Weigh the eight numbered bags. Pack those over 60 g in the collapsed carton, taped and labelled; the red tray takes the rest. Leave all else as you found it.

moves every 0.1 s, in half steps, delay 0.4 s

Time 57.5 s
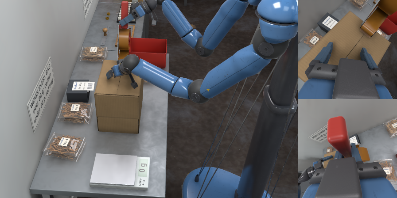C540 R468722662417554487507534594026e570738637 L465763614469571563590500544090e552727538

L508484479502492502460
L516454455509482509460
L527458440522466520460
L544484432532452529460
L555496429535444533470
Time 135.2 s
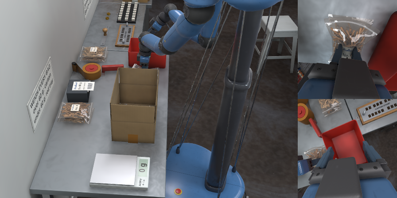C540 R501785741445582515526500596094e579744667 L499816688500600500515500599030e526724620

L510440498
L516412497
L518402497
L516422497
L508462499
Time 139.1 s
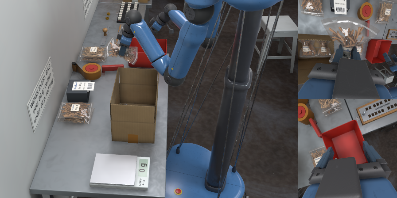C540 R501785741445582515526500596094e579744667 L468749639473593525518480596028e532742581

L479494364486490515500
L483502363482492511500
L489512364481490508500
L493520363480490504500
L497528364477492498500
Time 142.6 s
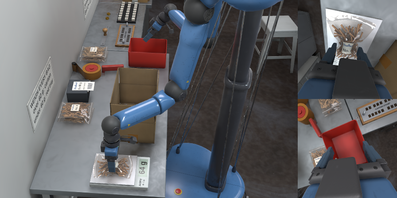C540 R501785741445582515526500596094e579744667 L466807511500600500508500600066e531742557

L526502499
hold
hold
L498500500
hold
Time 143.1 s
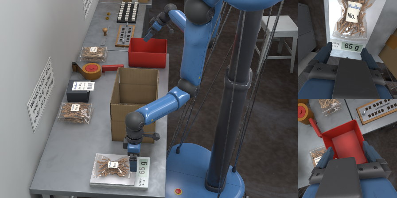C540 R502785741445582515526500596094e579744667 L489801510500600500508500600094e546744566

hold
hold
hold
hold
hold
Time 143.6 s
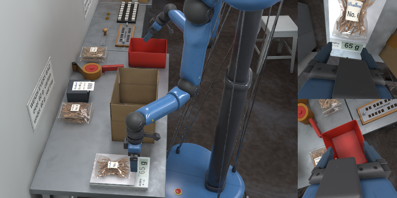C540 R501785741445582515526500596094e579744667 L489802510500600500508500600094e546744566

hold
L458504502
L415508503
L395510505
L398514507
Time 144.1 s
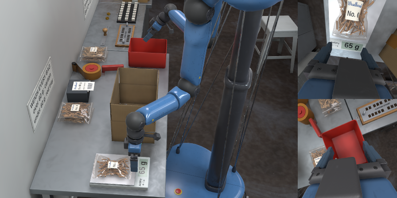C540 R501785741445582515526500596094e579744667 L489802510500600500508500600094e546744566

L414524506
L436534504
L466546502
L490550500
L502532500
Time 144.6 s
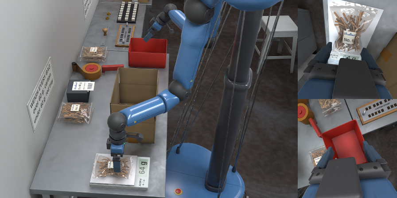C540 R501785741445582515526500596094e579744667 L469804511501600500508500600094e533743558

L502510500
hold
L502502500500500500490
L502500500500500500490
L502500500500500500490
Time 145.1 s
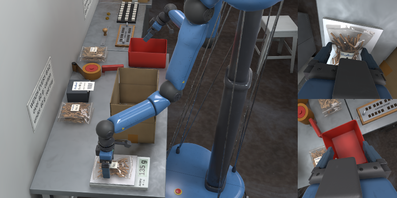C540 R501785741445582515526500596094e579744667 L460815511500600500508500600094e525740554

hold
L500500500500500500490
L500500500500500500490
L500500500500500500490
hold
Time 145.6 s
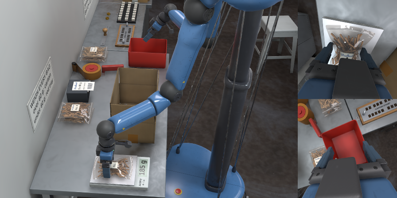C540 R501785741445582515526500596094e579744667 L460815511500600500508500600084e526741554

hold
L500500500500500500490
L500500500500500500490
L500500500500500500490
L500500500500500500490
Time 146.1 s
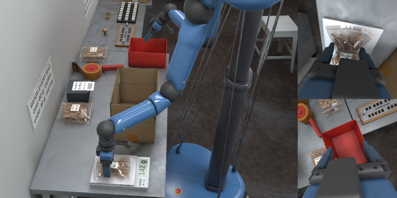C540 R501785741445582515526500596094e579744667 L460815511500600500508500600075e526741554

L500500498500500500490
L500500498500500500490
L500500500500500500490
L500500500500500500490
L500500500500500500490
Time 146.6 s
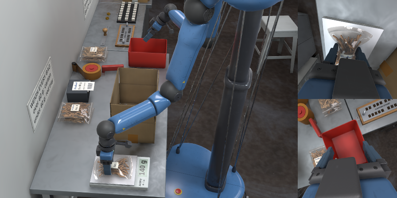C540 R501785741445582515526500596094e579744667 L460815511500600500508500600056e526741554

L500500500500500500490
L500500500500500500490
hold
hold
hold
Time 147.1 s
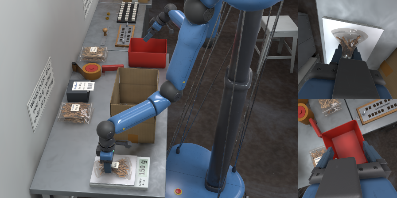C540 R501785741445582515526500596094e579744667 L460815511500600500508500600031e526741554

hold
L500500500
hold
hold
hold
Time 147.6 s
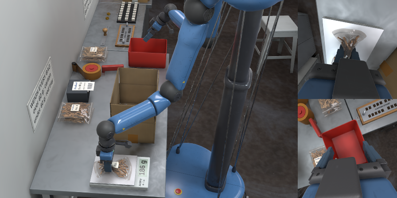C540 R501785741445582515526500596094e579744667 L460815511500600500508500600023e526741554

hold
hold
L500494500
L500464500
L500432500
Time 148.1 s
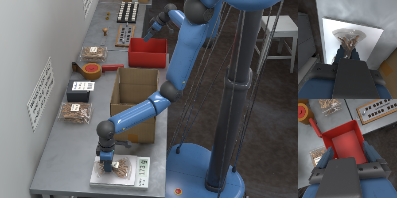C540 R501785741445582515526500596094e579744667 L460815511500600500508500600023e526741554

L500414500
L502420500
L500450500
L500484500
hold
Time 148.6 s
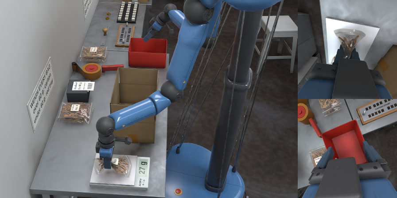C540 R501785741445582515526500596094e579744667 L460808511500600500508500600022e527741554

hold
hold
hold
hold
hold
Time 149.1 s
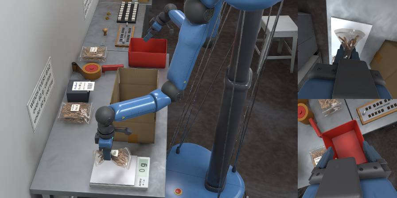C540 R501785741445582515526500596094e579744667 L460796511500600500508500600022e527741555

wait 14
L471452495496500509500
L444402494489500518500
L440382505488500523500
L447384522488500523500
L462388546488500525500
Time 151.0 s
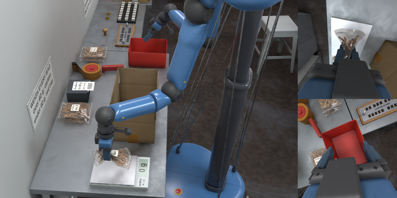C540 R501785741445582515526500596094e579744667 L460797511500600500508500600022e527741555

L476396568491500528500
L496414588496500525500
L511428604502502522500
L525446615518508521500
L535462624534514520500
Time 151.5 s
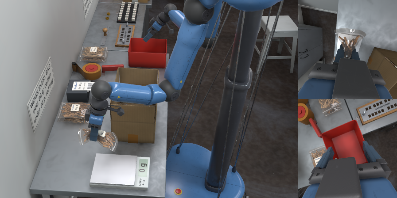C540 R501785741445582515526500596094e579744667 L446767516480597489507512599022e524740556

L544476628545516514500
L551484631550518509500
L555490630552520507500
L558496630553520502500
L562502629552516494500
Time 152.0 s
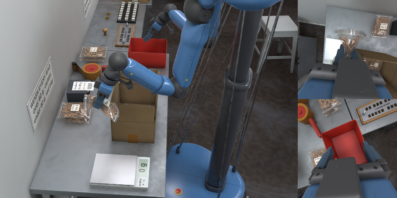C540 R501785741445582515526500596094e579744667 L450749544459591500510504599022e535743564

L564508626545514490500
L567516620529510480500
L569524611513504471500
L569538599496500458500
L562556584481500451500
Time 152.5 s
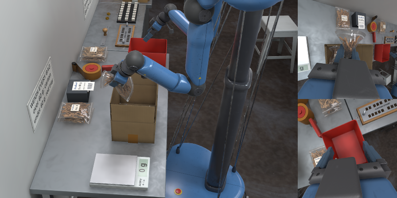C540 R501785741445582515526500596094e579744667 L465747579459578547525460588022e554744569

L538588550458498461500
L511616516441498476500
L502626502438500483500
L502622500443500486500
L500612500458500493500
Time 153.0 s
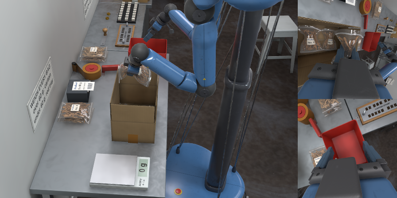C540 R501785741445582515526500596094e579744667 L483755608485584552513449585022e561743565

L500604498477502496500
L502600498491500498500
L502592500498500500500
L502576500
L500556500502500502538
